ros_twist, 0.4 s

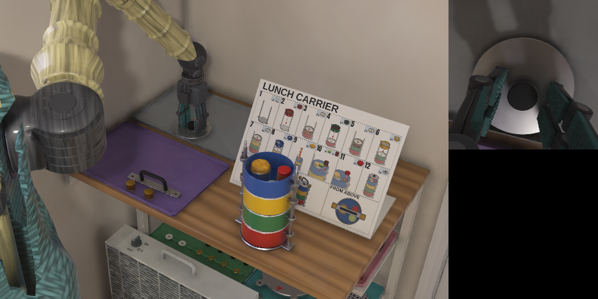R 745 -569 892, 1 0 -100, -73 -68 -1, 48. Base. Camera -882 -269 1985, 79 -20 -59, -23 -97 2

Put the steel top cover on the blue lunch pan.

twist: {linear: {x: -0.001, y: 0.001, z: 0.001}, angular: {x: 0.00, y: 0.01, z: 0.00}}
gripper: {position: 0.008}
cmd_vel: {linear: {x: 0.000, y: 0.000}, angular: {z: 0.000}}
